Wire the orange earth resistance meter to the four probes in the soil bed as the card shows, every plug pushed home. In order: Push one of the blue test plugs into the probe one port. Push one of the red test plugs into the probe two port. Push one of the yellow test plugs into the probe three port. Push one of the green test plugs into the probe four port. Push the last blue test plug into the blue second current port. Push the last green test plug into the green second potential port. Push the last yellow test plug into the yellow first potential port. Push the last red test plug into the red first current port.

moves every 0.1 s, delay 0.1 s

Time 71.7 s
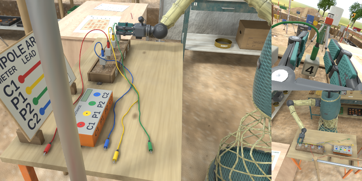C535 R478617577401500516516500599045e616546621

R512497497
R524491495
R538479494
R545467492e541478512
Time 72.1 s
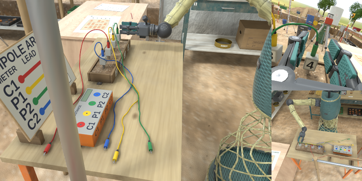C535 R489613575401500516516500599045e624543625

R544457492e544474509
R535457493e541477506
R523467495e529484503
R512480497
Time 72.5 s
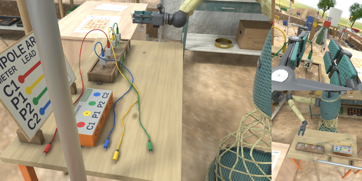C535 R504596573401500516516500599045e641533628

R504491499
hold
hold
hold
B500500504
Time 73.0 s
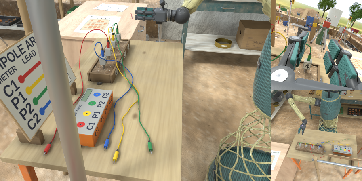C535 R505594573401500516516500599045e643532628

B500500511
B500500520
R499500498 B500500530
B500500539
